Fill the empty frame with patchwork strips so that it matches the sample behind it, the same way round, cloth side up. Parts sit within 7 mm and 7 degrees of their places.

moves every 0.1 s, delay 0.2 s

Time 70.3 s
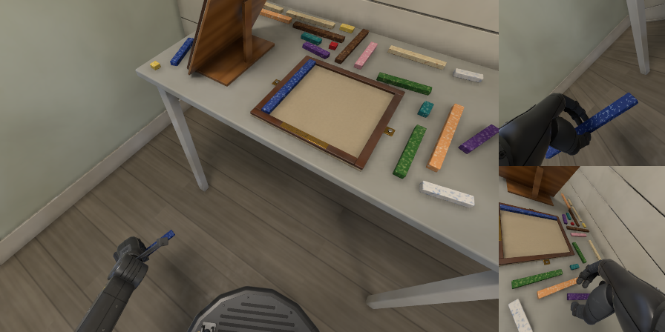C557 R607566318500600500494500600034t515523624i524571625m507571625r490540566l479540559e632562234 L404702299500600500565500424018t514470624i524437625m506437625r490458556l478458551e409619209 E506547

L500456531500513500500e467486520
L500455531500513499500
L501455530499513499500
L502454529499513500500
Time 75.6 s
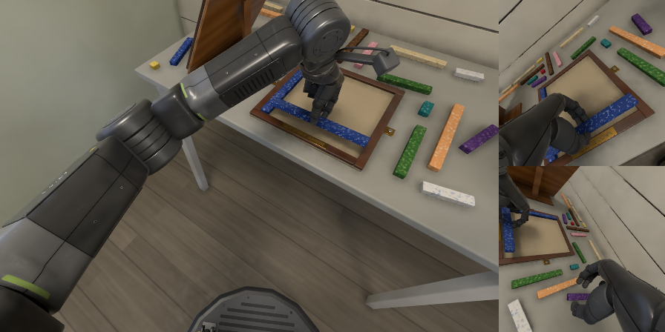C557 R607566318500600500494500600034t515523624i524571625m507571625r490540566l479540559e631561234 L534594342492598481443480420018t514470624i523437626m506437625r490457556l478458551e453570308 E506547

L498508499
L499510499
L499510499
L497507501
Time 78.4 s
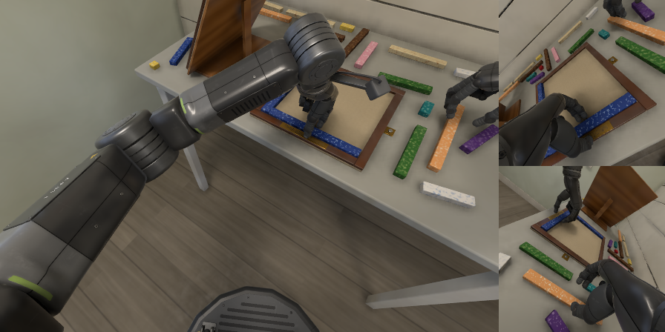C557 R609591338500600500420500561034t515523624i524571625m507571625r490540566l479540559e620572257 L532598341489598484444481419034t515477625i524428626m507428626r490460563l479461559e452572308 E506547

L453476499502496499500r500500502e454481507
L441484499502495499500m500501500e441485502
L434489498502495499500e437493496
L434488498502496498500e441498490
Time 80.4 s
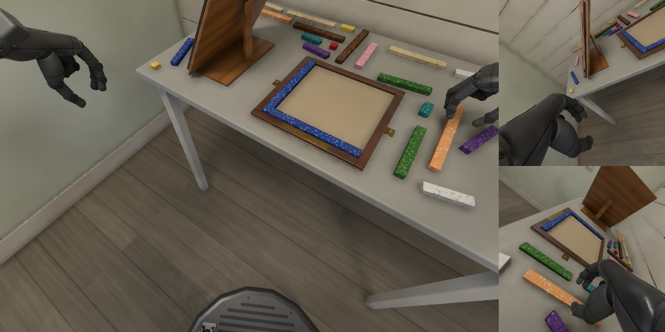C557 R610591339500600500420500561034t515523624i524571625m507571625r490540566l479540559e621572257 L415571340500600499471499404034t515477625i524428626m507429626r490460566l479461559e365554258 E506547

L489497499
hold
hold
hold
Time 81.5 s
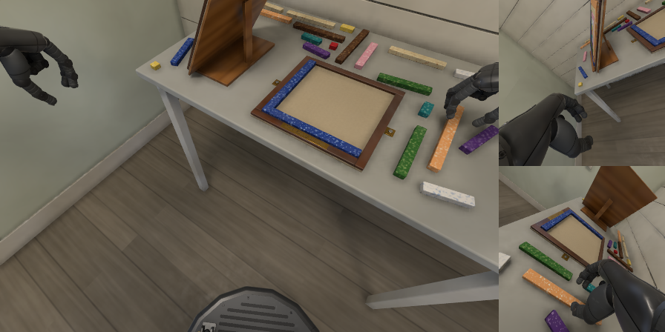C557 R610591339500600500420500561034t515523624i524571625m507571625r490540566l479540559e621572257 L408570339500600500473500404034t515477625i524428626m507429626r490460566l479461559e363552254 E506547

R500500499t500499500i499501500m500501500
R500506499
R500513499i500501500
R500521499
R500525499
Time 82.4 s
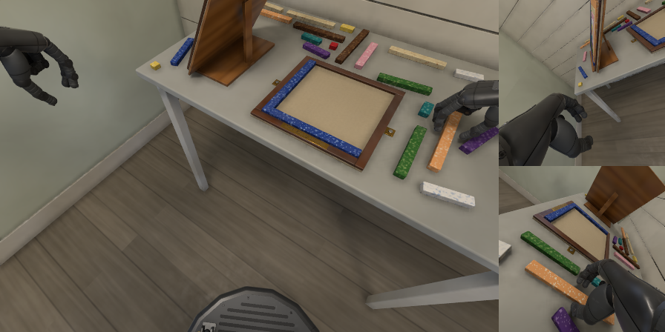C557 R610602339500600500420500561036t515522624i524572625m507572625r490540566l479540559e620577255 L408570339500600500473500404034t515477625i524428626m507429626r490460566l479461559e363552254 E506547

hold
R499501499499500500500t500502500i500497500m500497500
R499502498t500508500i500492500m500492500
Rt500506500i500493500m500494500
Rt500505499i499498499m500498499r500500499
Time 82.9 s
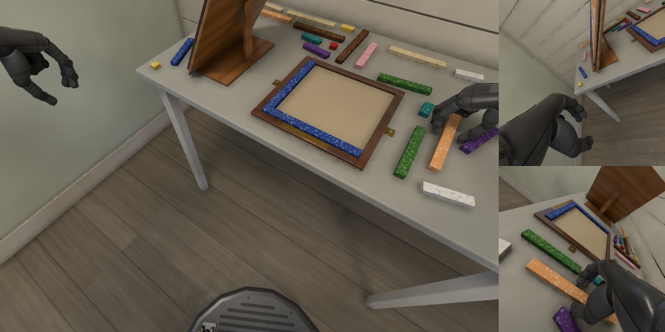C557 R610603339500600499420500561033t515522624i524571625m507571625r490540566l479540559e620577255 L408570339500600500473500404034t515477625i524428626m507429626r490460566l479461559e363552254 E506547

Rt499500500i500498500m500498500r500501500
Rt500503500i500496500m500496500r500501500
Rt500502501i500497501m500496501r500500501
R500497499t500504500i500496500m500495500
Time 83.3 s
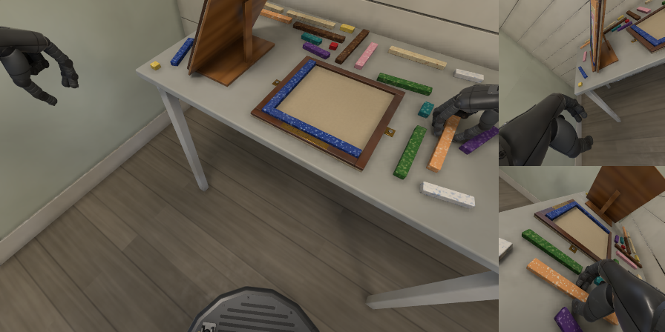C557 R610604339500600499420500561023t515528624i524565625m507566625r490540566l479540559e620577255 L408570339500600500473500404034t515477625i524428626m507429626r490460566l479461559e363552254 E506547

R500489499t500503499i500499499m500499499r500499500
R498479500t501507497i499497498m499498498r500500497l500500499
R486469505499499499500t501512496i499495498m499496497l500500497
R472466510497499498500t501511497r500500497
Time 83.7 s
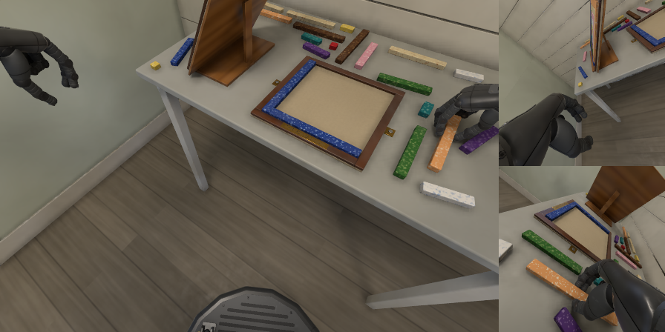C557 R610601339500600499420500561020t515528624i524563625m507563625r490540566l479540559e620576255 L408570339500600500473500404034t515477625i524428626m507429626r490460566l479461559e363552254 E506547

R456475515495499497500t501509498m500496499r500500497
R446486518494499496500r500500497l501501498
R442495520493499496500r500500497l501501498
R444496519494499496500r500500497l501501498
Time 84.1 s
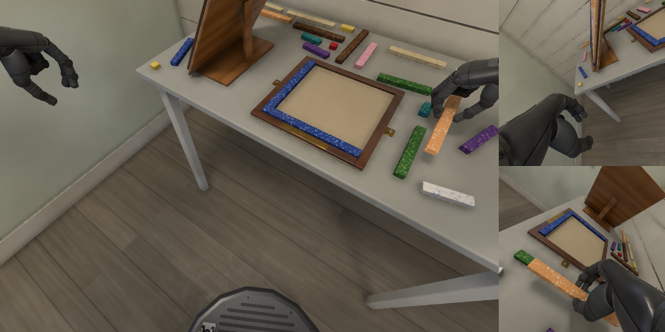C557 R597591343503600494420506559018t515530624i524563625m506563625r490540562l479540556e615573267 L408570340500600500473500404034t515477625i524428626m507429626r490460566l479461559e363552254 E506547

R451500516495499497500l500500498
R461504512496499497500r500501497l500500498
R475507508
R487508504499500499500t500509498l500501498
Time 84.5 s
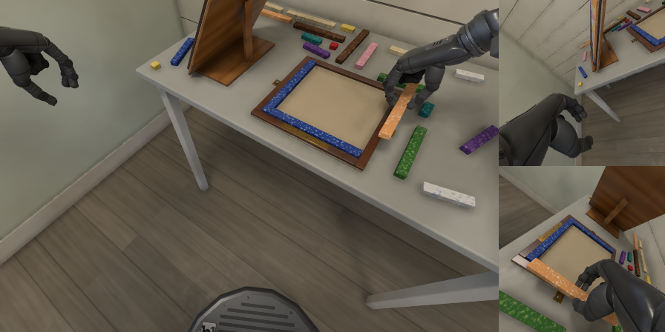C557 R576590351509599486419515557018t515530624i524563625m506563625r490540559l479541554e604571279 L408570339500600500473500404034t515477625i524428626m507429626r490460566l479461559e364552254 E506547

R496506501
R500502499r499501499
hold
hold
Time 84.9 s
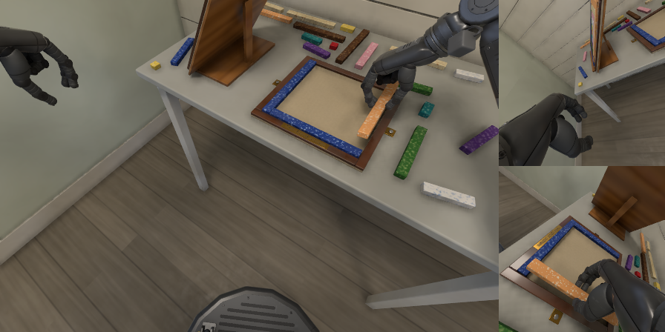C557 R570593352510598484420518557018t514530624i524563625m506563625r490541557l478541552e601572280 L408570339500600500473500404034t515477625i524428626m507429626r490460566l479461559e363552254 E506547

R502506499r500501499
R502512499501501501500
R502514499
R501511499
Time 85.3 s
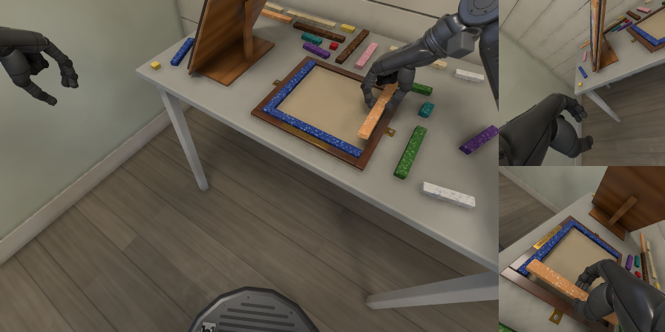C557 R571595352510598484420518557018t514530624i524563625m506563625r490542556l478542551e602574279 L408570339500600500473500404034t515477625i524428626m507429626r490460566l479461559e364552254 E506547

R501508499
R501504499
R502500501
R503499502500500499500
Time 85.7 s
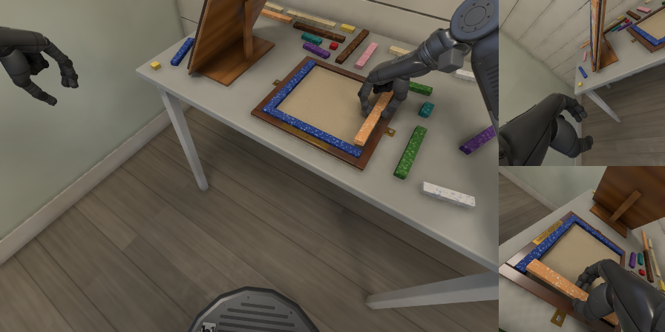C557 R571599352509598484420517558018t514530624i524563625m506563625r490542556l478542551e602576278 L408570339500600500473500404034t515477625i524428626m507429626r490460566l479461559e363552254 E506547

R502501501501500498500
R500502499503500498500
R500504498504500498500
R500504498504500497500
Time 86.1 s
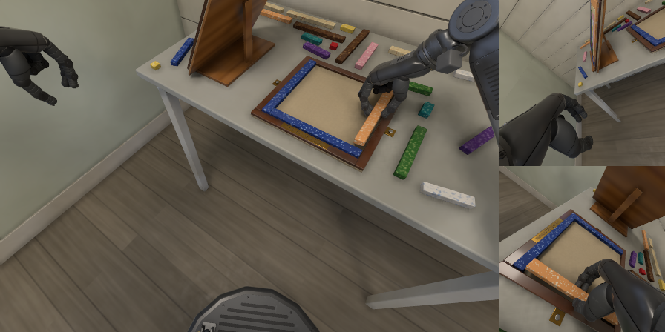C557 R571600353511598485420518558018t515530624i524563625m506563625r490542556l478542551e602576278 L408570339500600500473500404034t515477625i524428626m507429626r490460566l479461559e364552254 E506547

R500503498503500498500e505501496
hold
hold
hold
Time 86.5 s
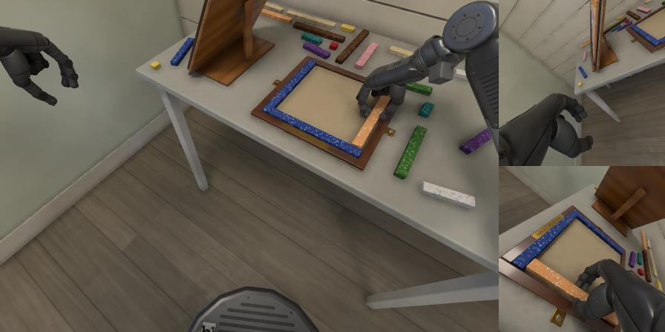C557 R571602353514599490421517559018t515530624i524563625m506563625r490542556l478542551e604577276 L408570339500600500473500404034t515477625i524428626m507429626r490460566l479461559e363552254 E506547

Rt501505499i500498499m500498499 L501494499
R501498499t500501500i500499500m500499500 L501490499
Rt500499500i500501500m500501500 L501489499
R502497498t500498500i500502500m500502500 L500491499
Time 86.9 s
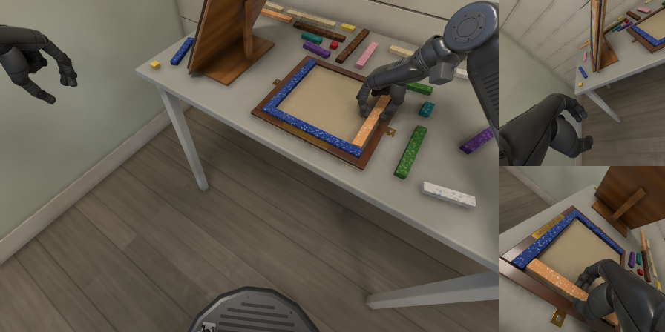C557 R571601353514599490421517559019t515529624i524563625m506564625r490542556l478542551e604576276 L408568339500600500473500404034t515477625i524428626m507429626r490460566l479461559e364552255 E506547

R504498496t500498500i500503500m500503500 L500494499
R506499495t500497500i500503500m500503500
R506500494t500495500i500505500m500506500r500500503l500499501
R506500495i500505500r500499504l500498505
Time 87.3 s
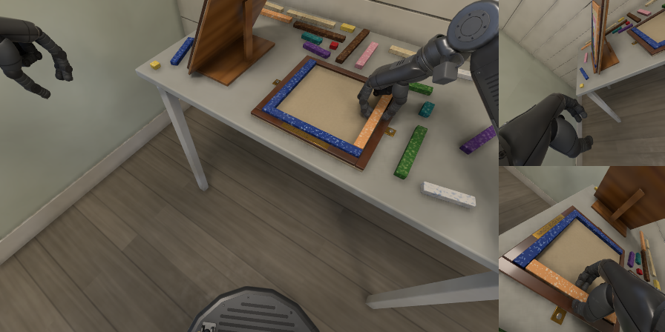C557 R572601352514599490421517559025t515527624i524566625m506567625r490542556l478542551e605576275 L408566339500600500473500404034t515477625i524428626m507429626r490460566l479461559e364552256 E506547

Rr500497504l500499504
R502499498r500499505l500499503
R500498500l500500502
R499496501r500500504
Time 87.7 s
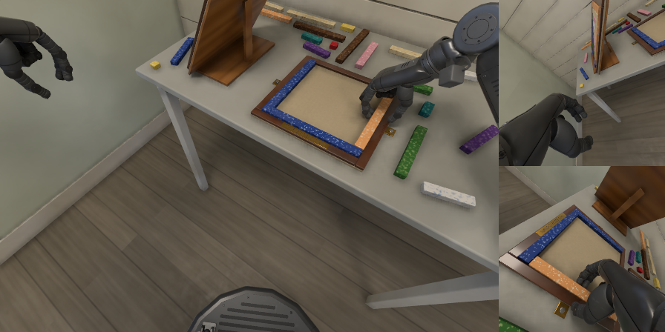C557 R574601351514599490421517559034t514523624i524571625m506572625r490540561l478540555e606577274 L408566339500600500473500404034t515477625i524428626m507429626r490460566l479461559e364552256 E506547

R498488501r500500502l501500502
R500478499500501500500r500500502
R506469493501505501500r500500502l501500502
R515466485501510502500
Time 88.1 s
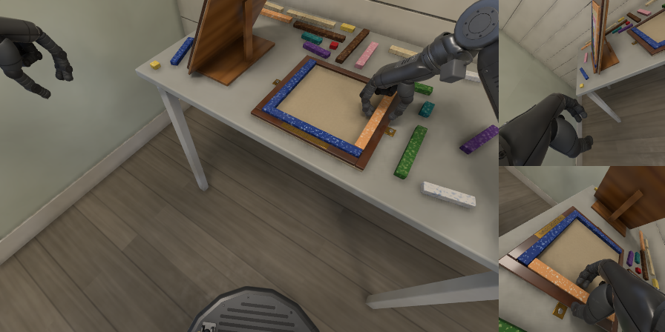C557 R573597351514599490421517559034t514523624i524571625m506572625r490540565l479540558e605575276 L408566339500600500473500404034t515477625i524428626m507429626r490460566l479461559e364552256 E506547

R527468475503518503500 L501498498
R536472466503525503500l500499501
R540475462504528503500
R540475461504528503500
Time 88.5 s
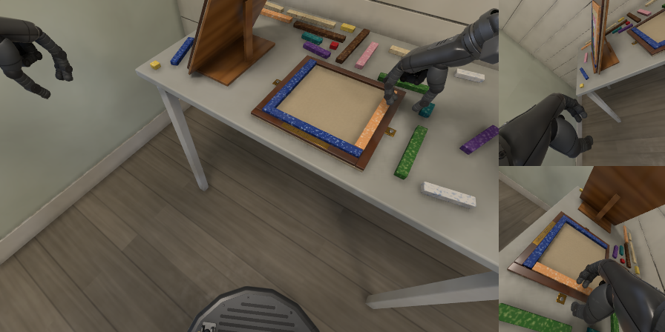C557 R583584342508599491437512576034t514523624i524571625m506572625r490540566l479540559e615572266 L408566339500600500473500404034t515477625i524428626m507429626r490460566l479461559e364552256 E506547

R539476462505528503500
R537477463505527503500
R531480468504523502500
R525484474503519501500
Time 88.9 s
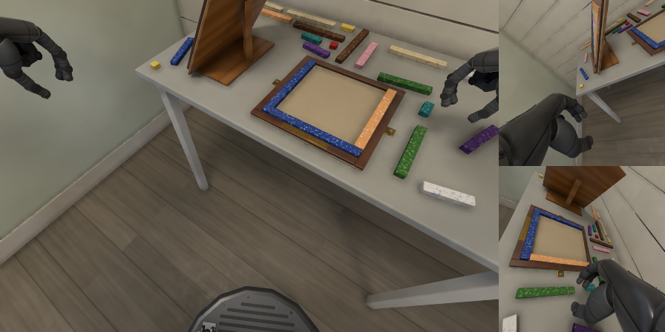C557 R598575327501600496471504596034t514523624i524571625m506572625r490540566l479539560e627569246 L408566339500600500473500404034t515477625i524428626m507429626r490460566l479461559e364552256 E506547

R518489482502513500500
R512492488501509500500
R506496494
hold
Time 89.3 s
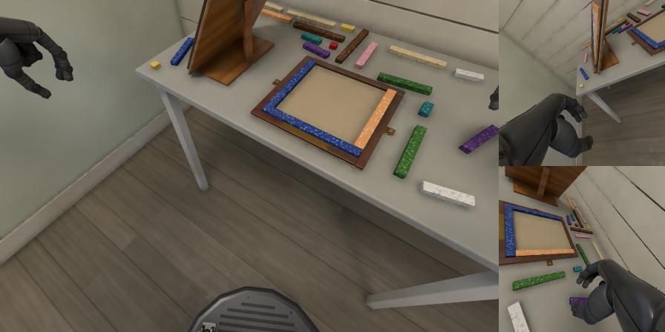C557 R606570320500600500492500600034t514523624i524571625m506572625r490540566l479539560e632564235 L408566340500600500473500404034t515477625i524428626m507429626r490460566l479461559e364552256 E506547

hold
hold
B502501498
B508505492
B517511483
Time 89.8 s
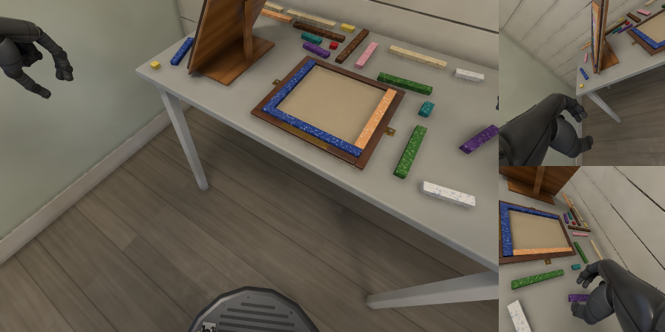C557 R607570319500600500493500600034t514523624i524571625m506572625r490540566l479539560e632564234 L408566340500600500473500404034t515477625i524428626m507429626r490460566l479461559e364552257 E506547

B527517473
B536523464
B544527457
B550531450
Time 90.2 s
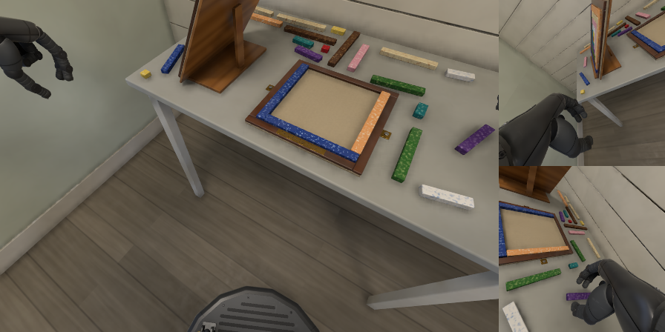C557 R606570319500600500493500600034t514523624i524571625m506572625r490540566l479539560e631564235 L407566340500600501473501404034t515477625i524428626m507429626r490460566l479461559e364552257 E506547

B554533446
B559535441
B561535440
B561536440
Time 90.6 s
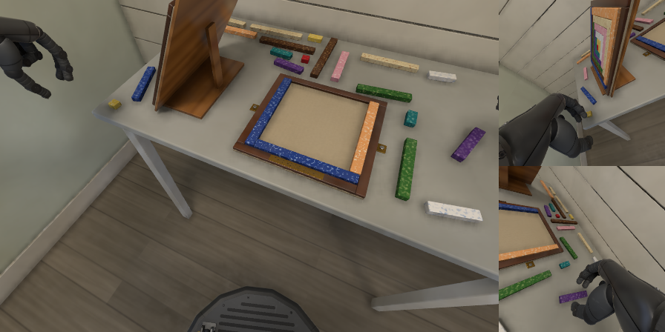C557 R607569319500600500493500600034t514523624i524571625m506572625r490540566l479539560e632564234 L408566340500600501473501404034t515477625i524428626m507429626r490460566l479461559e364552257 E506547

B559535442
B557534444
B552531448
B545527454
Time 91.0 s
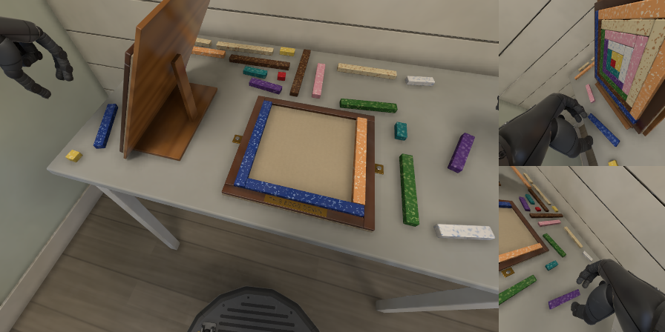C557 R607570319500600500493500600034t514523624i524571625m506572625r490540566l479539560e632564234 L408566339500600500473500404034t515477625i524428626m507429626r490460566l479461559e364552256 E506547

B539523461
B530519470
B521514479
B511508488
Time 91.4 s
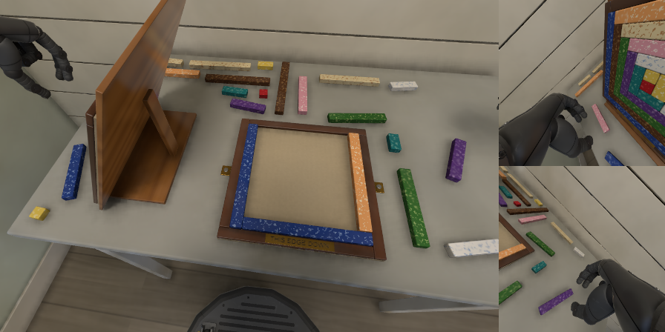C557 R607570319500600500493500600034t514523624i524571625m506572625r490540566l479539560e632563232 L408566339500600500473500404034t515477625i524428626m507429626r490460566l479461559e364552255 E506547

hold
hold
hold
hold
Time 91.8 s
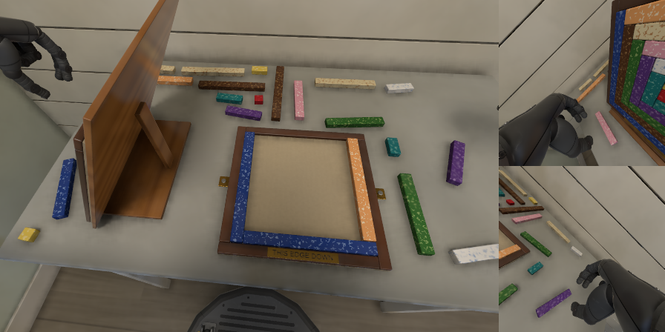C557 R607569319500600500493500600034t514523624i524571625m506572625r490540566l479539560e632563233 L408566339500600500473500404034t515477625i524428626m507429626r490460566l479461559e364552256 E506547

hold
hold
hold
hold
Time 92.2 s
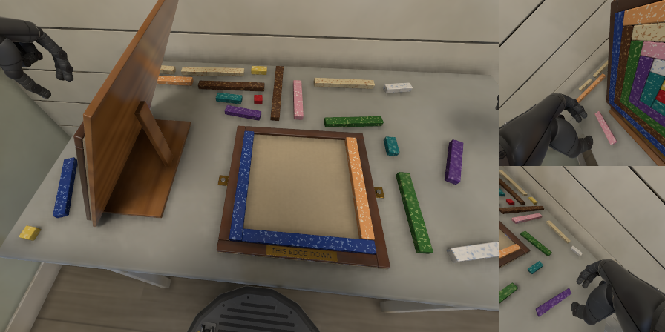C557 R607570319500600500493500600034t514523624i524571625m506572625r490540566l479539560e632564234 L408566339500600500473500404034t515477625i524428626m507429626r490460566l479461559e364552256 E506547

L502501508
L505505519500499500500
L510510534500498500500
L513514546500496500500
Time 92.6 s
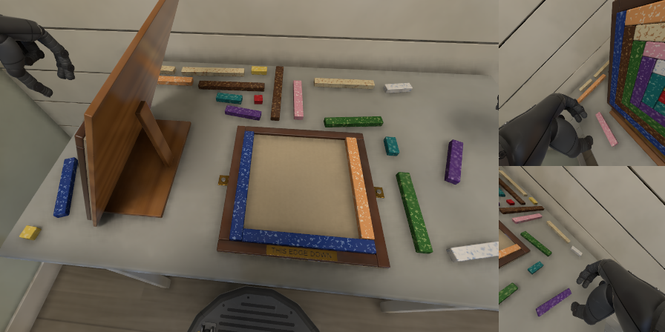C557 R607570319500600500493500600034t514523624i524571625m506572625r490540566l479539560e632564234 L408567343500600500473500404034t515477625i524428626m507429626r490460566l479461559e366554261 E506547

L516516553500496500500
L517518554500496501500
L519519552501496501500
L520521551501495500500
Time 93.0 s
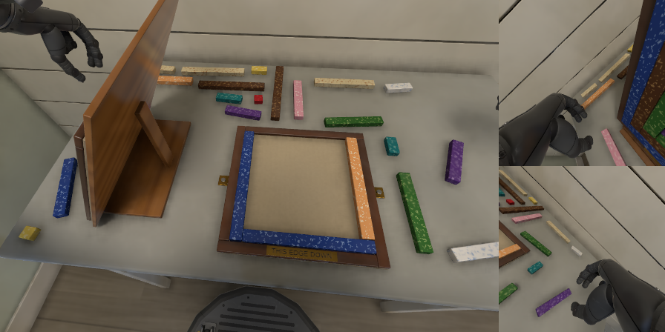C557 R607570319500600500493500600034t514523624i524571625m506572625r490540566l479539560e632564234 L414574363500600499478499402034t515477625i524428626m507429626r490460566l479461559e377561279 E506547

L521522548501494500500
L523523545501494501500
L522522537502495501500e530502524
L519520528502496501500
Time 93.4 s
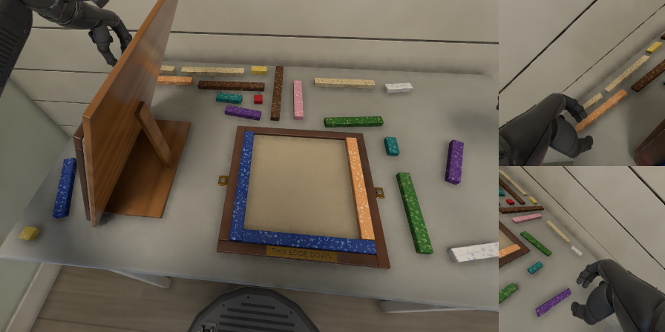C557 R607570319500600500493500600034t514523624i524571625m506572625r490540566l479539560e632564233 L423583383500600499486499401034t515477625i524428626m507429626r490460566l479461559e391564293 E506547

L512514518502496500500
L508509511501497500500
L503504505
hold
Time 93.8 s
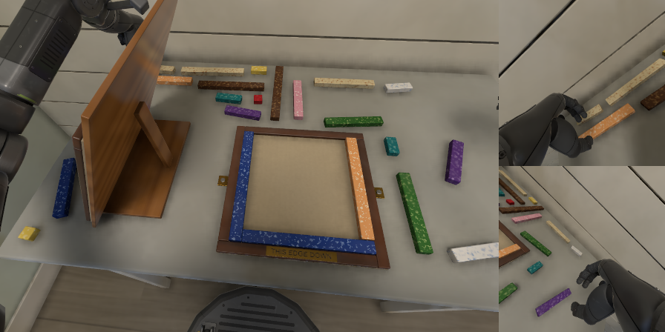C557 R606570319500600500493500600034t514523624i524571625m506572625r490540566l479539560e632563233 L429590392500600500491500400034t515477625i524428626m507429626r490460566l479461559e399565298 E506547

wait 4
L499499499
L498499499
hold
hold
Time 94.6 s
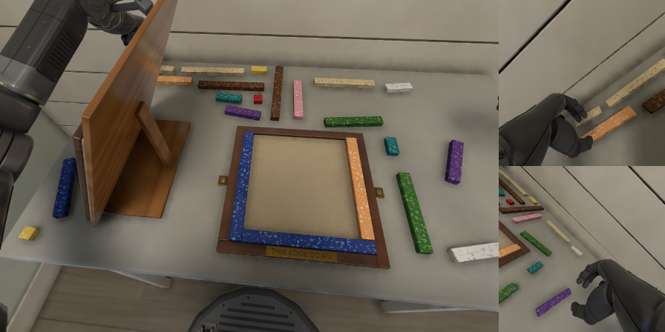C557 R607570319500600500493500600034t514523624i524571625m506572625r490540566l479539560e632564233 L430591393500600500491500400034t515477625i524428626m507429626r490460566l479461559e400565299 E506547

hold
L500506499i500501500
L500514499
L500522500
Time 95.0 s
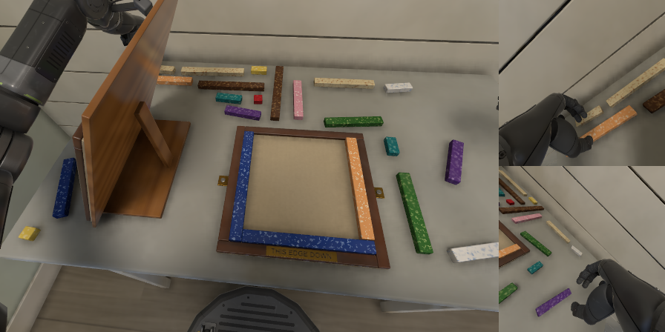C557 R607570319500600500493500600034t514523624i524571625m506572625r490540566l479539560e632564233 L429591393500600500491500400034t515477625i524428626m507429626r490460566l479461559e399566299 E506547

L499525500
L499522499
L499514499500500499500
L500505499
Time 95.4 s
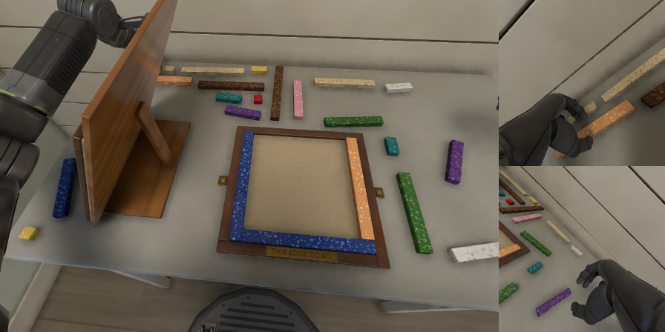C557 R607570319500600500493500600034t514523624i524571625m506572625r490540566l479539560e632564233 L429601393500600500491500400033t515477625i524429626m507429626r490460566l479461559e399570297 E506547

hold
hold
hold
L499500499t500494500i500507500m500506500
L499501499500500501500t500489500
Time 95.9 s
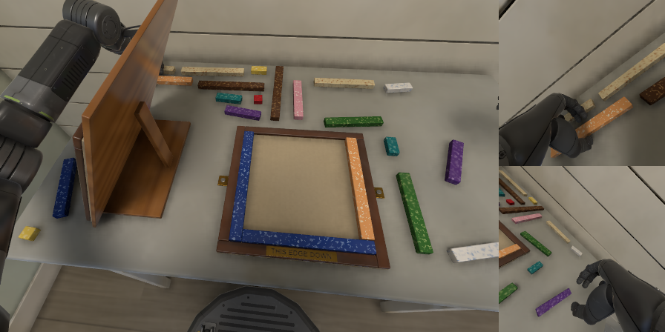C557 R606570319500600500493500600034t514523624i524571625m506572625r490540566l479539560e632564233 L429603393500600500491500400033t515477625i524429626m507429626r490460566l479461559e399571297 E506547

Lt500495500i500507500m500506500
Lt500495500i500506500m500506500
Lt500498499i500503499m500502499
Lt501493498i499504499m499502499r500500498l500500499
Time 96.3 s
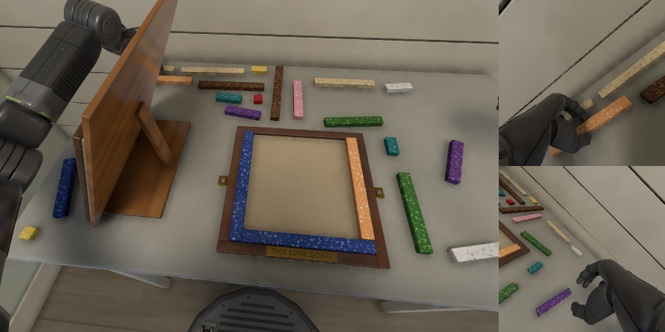C557 R607570319500600500493500600034t514523624i524571625m506572625r490540566l479539560e632564233 L429603393499600500491500400021t515471625i524436626m507435626r490460566l479461559e399571297 E506547

Lt501488496i499505498m499503498r500500497l501500497
L499497499t501488496m500504498
L499488499t501488497i499507498m500506498r500500497
L497476498r500500497l500500498
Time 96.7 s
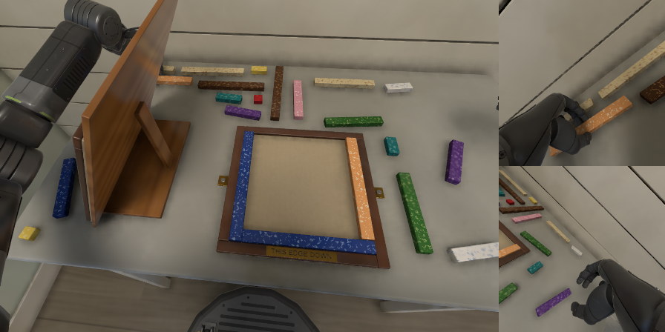C557 R607570319500600500493500600034t514523624i524571625m506572625r490540566l479539560e632564233 L429603393499600500491500400018t515469624i524436626m506436625r490460563l479460557e400571297 E506547

L488464490500497500500l500500498
L476459479500494500500m500505498r500500497l500500498
L463466468500491500500l500499498
L456477461500489499500r500499497l500499498e461492470
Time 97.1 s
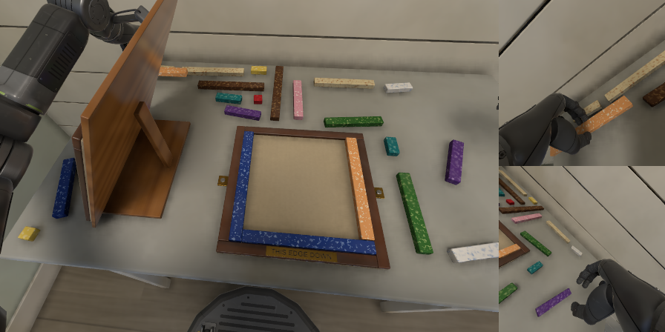C557 R606570319500600500493500600034t514523624i524571625m506572625r490540566l479539560e631563233 L425591389499600500495500400018t515470624i523437626m506436625r490460560l479460555e395567295 E506547

L456485455499489499500
L459487450499490500500r500499498l500499498
L463487447499491500500
L466487445499492500500
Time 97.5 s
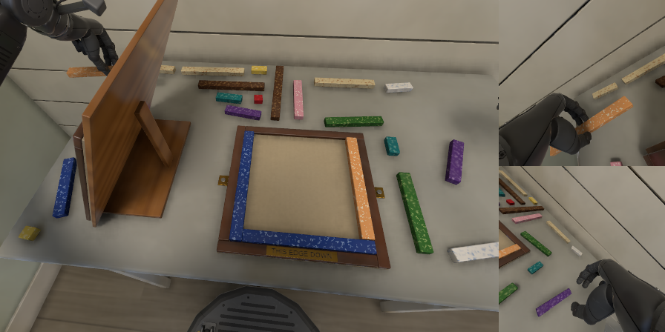C557 R607569319500600500493500600034t514523624i524571625m506572625r490540566l479539560e632564233 L408583372500600500510500400018t515470624i523437626m507437625r490459558l478459552e379564281 E506547

L468488443499492500500r499499499l500499499
L469489442499492500500
L471490442499493500500
L473490443500493500500r500498499
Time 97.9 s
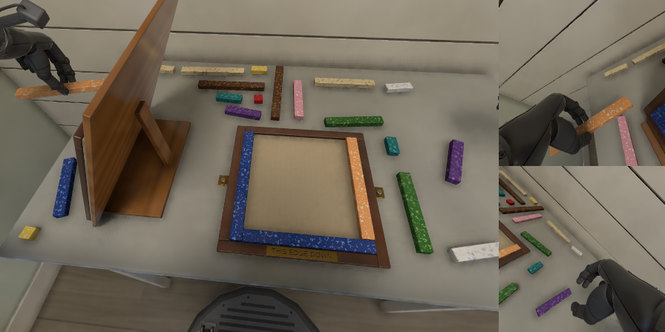C557 R607569319500600500493500600034t514523624i524571625m506572625r490540566l479539560e632564234 L394579349499600500522500402018t515470624i523437626m507437625r490458556l478458551e365556259 E506547

L477491449500494499500
L480492457499495499500e498458446
L486494470499497499500e502475464
L491496481499498500500
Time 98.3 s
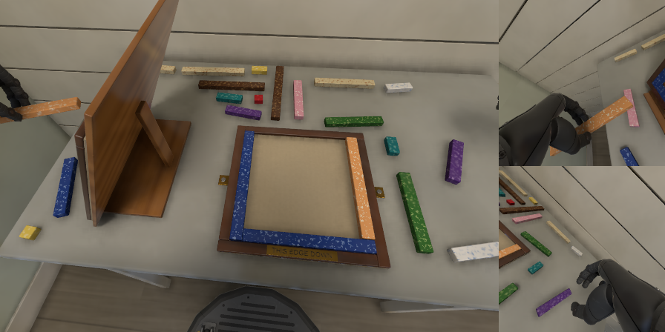C557 R607570319500600500493500600034t514523624i524571625m506572625r490540566l479539560e632564234 L384575329499600500530501405018t515470624i523437626m507437625r490457556l478458551e360537234 E506547

L496499490499499500500
L498499497
hold
hold
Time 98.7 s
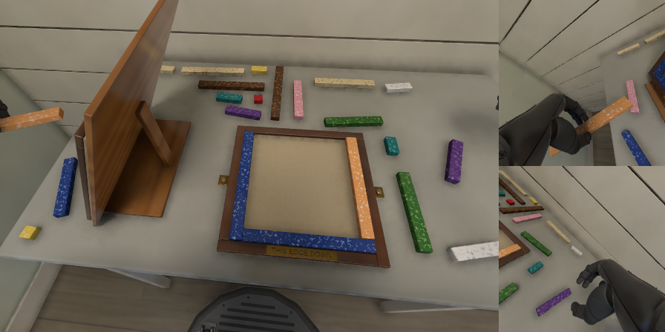C557 R607570319500600500493500600034t514523624i524571625m506572625r490540566l479539560e632564234 L382574324500600500532500405018t515470624i523437626m507437625r490457556l478458551e361533227 E506547

hold
hold
L501499500
hold
L501499500
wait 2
B500498503
B499494510
